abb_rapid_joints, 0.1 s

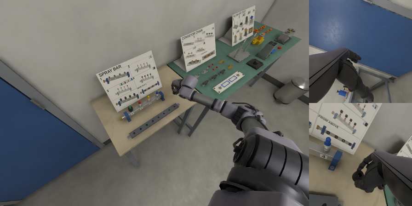R joints -10 53 91 27 -51 45, 437 -622 931, 0 0 -100, 84 -55 0, 12, tips 14 28 124, 22 67 125, 5 44 66, -12 41 58, -27 37 54. L joints -10 24 110 154 41 -161, 503 376 929, 42 55 -72, -89 9 -45, 96, tips 15 12 123, 26 -105 124, 5 -106 125, -16 -106 122, -40 -102 103. Torso joints 554. Base. Head -53 56. Camera 203 -57 1655, 34 -44 -83, -80 -60 0
T_ROB_R: MoveAbsJ [-9.7,53.1,90.6,27.3,-51.5,44.7], vmax, fine, tool0;
T_ROB_R: g_MoveTo 12.5;
T_ROB_R: Set_thumb [13.8,27.9,123.9];
T_ROB_R: Set_index [22.2,66.9,125.4];
T_ROB_R: Set_middle [5.0,43.9,66.4];
T_ROB_R: Set_ring [-11.5,40.8,58.4];
T_ROB_R: Set_little [-27.1,37.4,54.1];
T_ROB_L: MoveAbsJ [-9.9,24.1,109.9,154.2,41.1,-160.7], vmax, fine, tool0;
T_ROB_L: g_MoveTo 96.0;
T_ROB_L: Set_thumb [15.0,12.0,123.1];
T_ROB_L: Set_index [25.9,-105.4,124.4];
T_ROB_L: Set_middle [5.0,-106.2,125.3];
T_ROB_L: Set_ring [-16.1,-106.3,121.7];
T_ROB_L: Set_little [-39.7,-102.0,103.2];
Set_torso [553.7];
Set_base [0.0,0.0,0.0];
Set_head [-52.9,56.1];

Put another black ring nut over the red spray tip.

T_ROB_R: MoveAbsJ [-13.2,63.9,96.1,44.7,-46.1,30.4], vmax, fine, tool0;
T_ROB_R: g_MoveTo 0.1;
T_ROB_R: Set_thumb [16.8,42.6,120.1];
T_ROB_R: Set_index [21.3,53.4,121.2];
T_ROB_R: Set_middle [5.0,43.9,64.0];
T_ROB_R: Set_ring [-11.5,41.3,57.3];
T_ROB_R: Set_little [-27.1,37.9,52.9];
T_ROB_L: MoveAbsJ [-9.8,24.2,109.9,154.2,41.1,-160.7], vmax, fine, tool0;
